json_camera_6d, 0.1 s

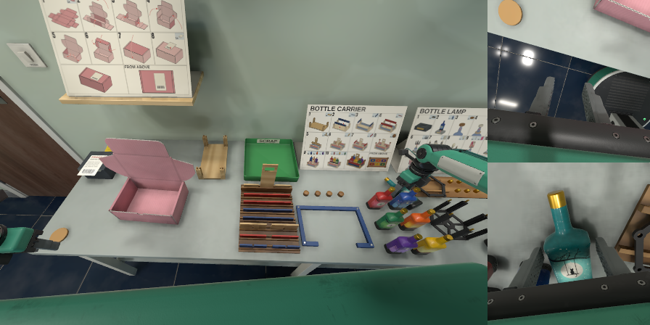R 676 120 803, 3 72 70, 94 -27 23, 74. L -526 221 492, -1 50 87, 100 -6 4, 40. Base. Head -4 50. Camera 1441, 0 -64 -77
{"right": {"position": [0.676, 0.120, 0.803], "rotation": [-0.353, -0.644, 0.679, 0.935, -0.266, 0.233], "gripper": 0.074}, "left": {"position": [-0.526, 0.221, 0.492], "rotation": [-0.070, -0.864, 0.499, 0.997, -0.057, 0.042], "gripper": 0.040}, "base": [0.000, 0.000, 0.000], "head": [-0.069, 0.873]}

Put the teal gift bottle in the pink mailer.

{"right": {"position": [0.676, 0.123, 0.807], "rotation": [-0.352, -0.646, 0.678, 0.935, -0.268, 0.231], "gripper": 0.074}, "left": {"position": [-0.526, 0.221, 0.491], "rotation": [-0.070, -0.864, 0.498, 0.998, -0.057, 0.042], "gripper": 0.040}, "base": [0.000, 0.000, 0.000], "head": [-0.069, 0.873]}
